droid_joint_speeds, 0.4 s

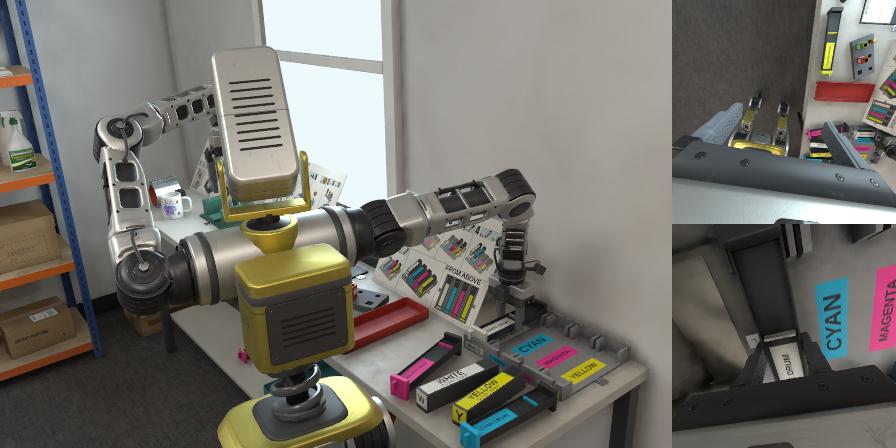R joints 32 98 -87 74 -60 42 -138, 190 -655 39, 0 0 -100, -98 -19 0, 46. L joints 130 1 -99 69 -50 98 -112, 400 -51 471, 0 0 -100, 0 -100 0, 110. Torso joints 464. Base. Camera -989 302 901, 86 -36 -36, -41 -91 -6

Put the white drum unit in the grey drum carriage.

[-0.01, -0.04, -0.01, -0.04, 0.00, -0.02, 0.00, 0.68, 0.00, -0.01, 0.00, -0.01, 0.00, 0.00, 0.00, 0.00, 0.000, 0.000, 0.000, 0.000]
